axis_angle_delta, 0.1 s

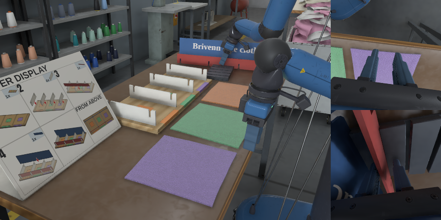R 149 -735 42, 26 -24 -94, 47 88 -9, 30. L 401 221 129, 6 -5 -100, 64 77 0, 30. Base. Camera 708 812 527, -13 -89 -44, -99 15 -1

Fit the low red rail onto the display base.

right position: 0.0 0.0 0.0; gripper: 0.0
left position: 0.0 0.0 0.0
base: 0.0 0.0 0.0
